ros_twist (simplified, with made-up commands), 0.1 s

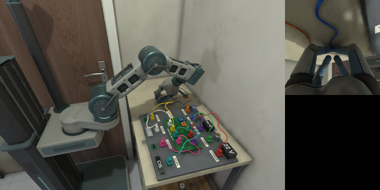R 526 118 31, -45 36 -82, -89 -20 41, 21, tips 0 -22 157, 22 0 157, 0 19 156, -18 0 156. Base. Camera 295 -598 562, 14 82 -56, 98 -20 -5

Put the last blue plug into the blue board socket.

twist: {linear: {x: 0.003, y: -0.003, z: 0.045}, angular: {x: 0.00, y: 0.00, z: 0.00}}
gripper: {position: 0.019}
thumb: {thumb_x: 0.000, thumb_y: 0.000, thumb_z: 0.000}
index: {index_x: 0.000, index_y: 0.000, index_z: 0.000}
middle: {middle_x: 0.000, middle_y: 0.000, middle_z: 0.000}
ring: {ring_x: 0.000, ring_y: 0.000, ring_z: 0.000}
cmd_vel: {linear: {x: 0.000, y: 0.000}, angular: {z: 0.00}}
